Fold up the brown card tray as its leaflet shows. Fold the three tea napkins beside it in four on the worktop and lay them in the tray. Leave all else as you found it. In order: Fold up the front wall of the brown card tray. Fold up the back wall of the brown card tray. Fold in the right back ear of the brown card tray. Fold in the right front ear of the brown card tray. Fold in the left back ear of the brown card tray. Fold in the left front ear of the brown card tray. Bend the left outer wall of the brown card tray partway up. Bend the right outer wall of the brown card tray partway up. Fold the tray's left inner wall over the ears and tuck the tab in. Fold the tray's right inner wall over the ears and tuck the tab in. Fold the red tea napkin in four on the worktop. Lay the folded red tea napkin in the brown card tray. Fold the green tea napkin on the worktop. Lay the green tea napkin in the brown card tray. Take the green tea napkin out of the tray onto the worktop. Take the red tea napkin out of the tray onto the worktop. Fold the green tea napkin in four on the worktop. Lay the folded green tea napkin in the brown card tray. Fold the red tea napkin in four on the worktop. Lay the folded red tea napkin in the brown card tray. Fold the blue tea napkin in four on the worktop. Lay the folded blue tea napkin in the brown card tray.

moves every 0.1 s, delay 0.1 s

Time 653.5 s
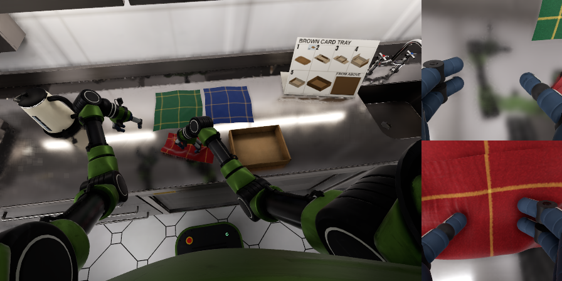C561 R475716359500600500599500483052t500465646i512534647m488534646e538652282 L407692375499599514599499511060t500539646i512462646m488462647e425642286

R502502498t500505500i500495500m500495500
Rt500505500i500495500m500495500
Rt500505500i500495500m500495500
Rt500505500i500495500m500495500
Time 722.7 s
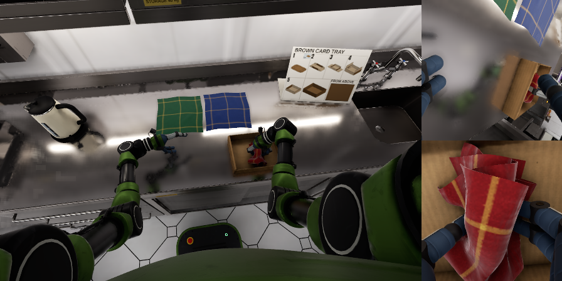C561 R560728359501600500599499512036t500474644i512527645m488528646e558653279 L458711364568565534558424530100t500559645i512442647m488443647e434652265

Rt500499501
Rm500499500
Rt500499501
Rt500499501
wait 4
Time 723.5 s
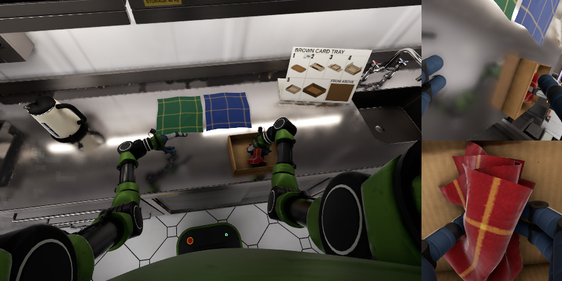C561 R560728359501600500599499512037t500473645i512527646m488528646e558653279 L458711364568565534558424530100t500559645i512442647m488443647e434652265

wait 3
Rt500499500i500500501m500500501
R500501498t500494501i500505501m500505501
R501501499t500486501i500513501m500513501
R502502499t500482500i500518500m500517500
R503502499t500484500i500517500m500516500
Rt500488499i500515500m500513500
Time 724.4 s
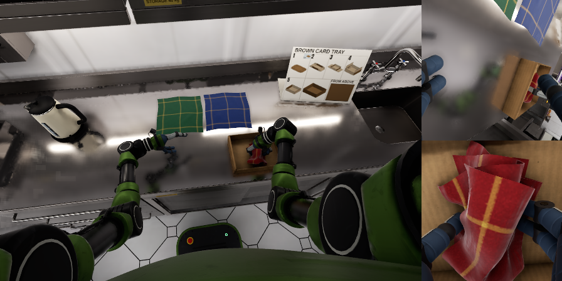C561 R560728359501600500599499512057t500462646i512535646m488537647e558653279 L458711364568565534558424530100t500559645i512442647m488443647e434652265

R503501499t500492499i500511500m500510500
R503501499t500498500i500508500
R503501499t500502500
R503501499
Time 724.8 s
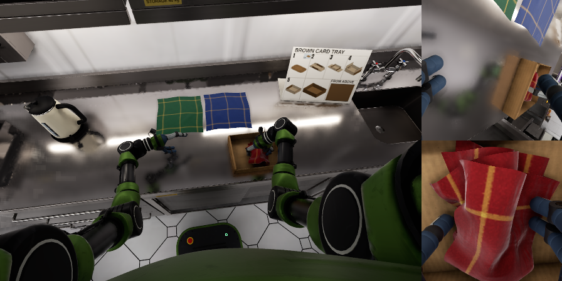C561 R561728359501600500599499512082t500450645i512549646m488548647e558653279 L458711364568565534558424530100t500559645i512442647m488443647e434652265

R503501499i500501500m500501500
R503501499t500501500
Rt500501500i500499500m500499500
Ri500499501
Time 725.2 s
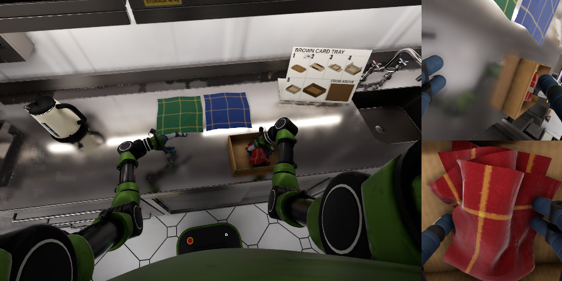C561 R562728359501600500599499512080t500452645i512550646m488549646e558653279 L458711364568565534558424530100t500559645i512442647m488443647e434652265

Ri500498501m500498500
Ri500498501
Ri500498500m500498500
Rt500504500i500497500m500497500
Rt500508500i500494500m500494500
Rt500511499i500492500m500492500
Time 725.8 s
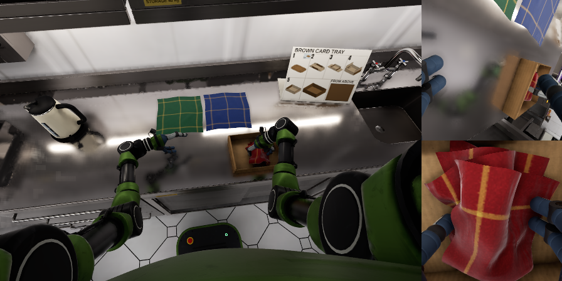C561 R562728359501600500599499512077t500454645i512548646m488547646e558653279 L458711364568565534558424530100t500559645i512442647m488443647e434652265

Rt500507500m500494500
Rt500504500i500494500m500495500
Rt500502500i500494500m500495500
Rm500496500
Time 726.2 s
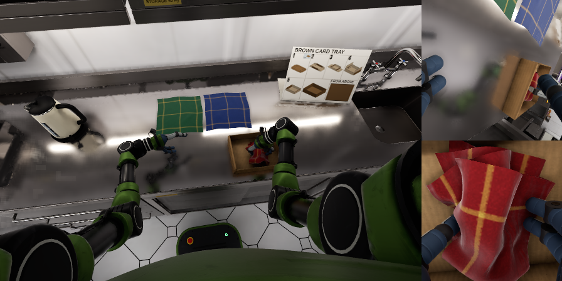C561 R562728359501600500599499512062t500463645i512543646m488541646e558653279 L458711364568565534558424530100t500559645i512442647m488443647e434652265

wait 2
Rt500498501i500500501m500500501
R501501499t500489501i500507501m500508501
Rt500480501i500515501m500516501
R502501499t500480500i500517500m500518500
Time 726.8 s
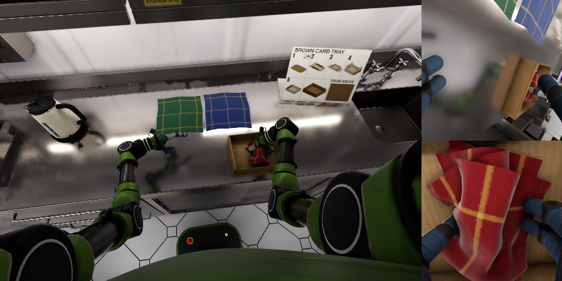C561 R562728359501600500599499512062t500461646i512541646m488540647e558653279 L458711364568565534558424530100t500559645i512442647m488443647e434652265

R503502499t500485499i500516499m500517499
Rt500494499i500512499m500512498
R503501499i500508499m500508499
R503500499m500505499
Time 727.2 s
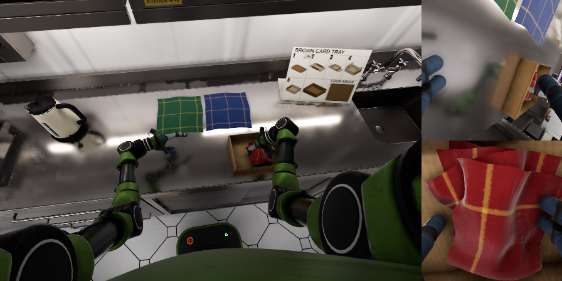C561 R563728359501600500599499512101t500441645i512559646m488559646e559653280 L458711364568565534558424530100t500559645i512442647m488443647e435652265

Rm500498500
Ri500501500m500496500
Rt500504501i500496501m500496501
Rt500509501i500492502m500494502
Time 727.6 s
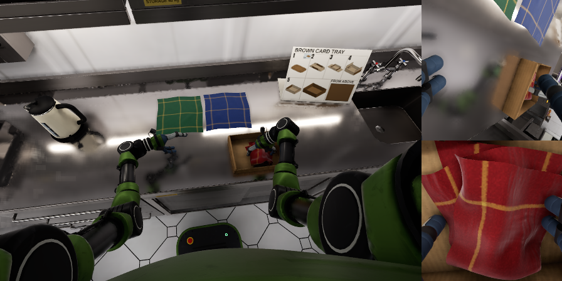C561 R563728359501600500599499512104t500441645i512562646m488561646e559653280 L458711364568565534558424530100t500559645i512442647m488443647e434652265

Rt500509501i500491502
Rt500505500i500493501m500496501
hold
Rm500498500
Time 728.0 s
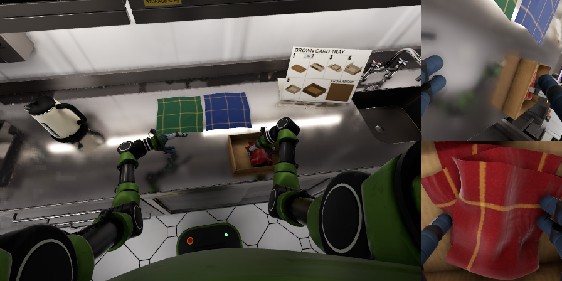C561 R563728359501600500599499512091t500448646i512557647m488557647e559653280 L458711364568565534558424530100t500559645i512442647m488443647e434652265

Rt500499500i500497500
R499499499
R499494499501500501500i500498500
R499489499
R499484499
R498480498501500501500t500493500i500503500m500503500
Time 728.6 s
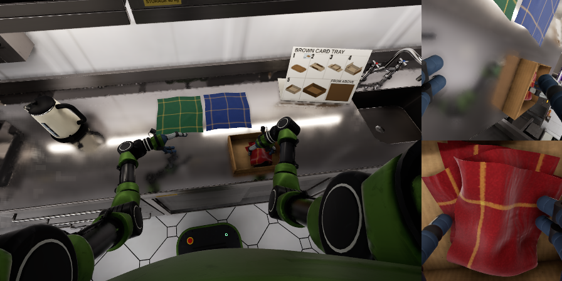C561 R563726359501600501599499512090t500448646i512555647m488555647e559653279 L458711364568565534558424530100t500559645i512442647m488443647e434652265

R498477498502500501500
R497475498m500502499
R496475499503501501500
R495476500503501500500
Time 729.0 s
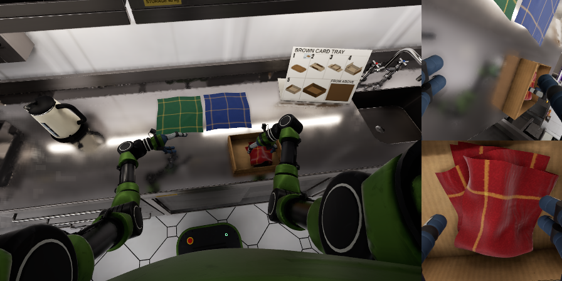C561 R562720359500600502599500512099t500441646i512557647m488558647e558654277 L458711364568565534558424530100t500559645i512442647m488443647e434652265

R495478500503502500500
R495480500503502500500
R495482500
R496487500502502501500
